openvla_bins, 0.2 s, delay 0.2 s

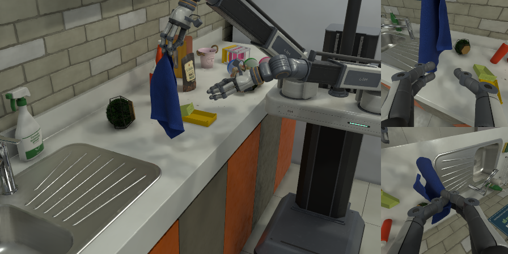R -71 -256 1326, -37 91 17, -54 -6 -84, 0, tips 0 0 143, 12 1 146, -12 12 147. L 81 -129 1412, -90 30 31, 15 -45 88, 36, tips 0 27 146, 12 -26 147, -12 -26 147. Camera 766, 0 -89 -45

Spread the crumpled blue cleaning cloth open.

130 133 133 118 130 117 0 128 128 128 128 128 128 128 128 128 129 132 130 128 127 127 73 128 128 128 128 128 128 128 128 128
